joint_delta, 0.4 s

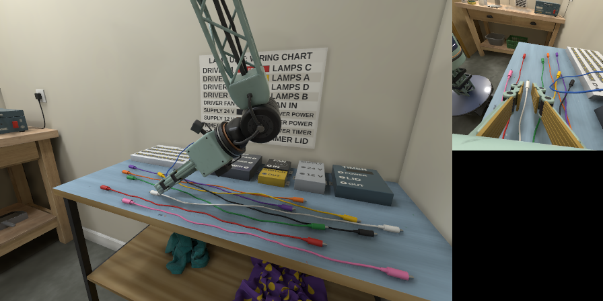R joints 42 56 97 37 72 20, 630 -277 886, -2 79 -61, 100 2 0, 23. Torso joints 145. Camera 185 -648 1155, 89 36 -29, 38 -92 0

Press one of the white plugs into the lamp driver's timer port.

R486504525517473486500
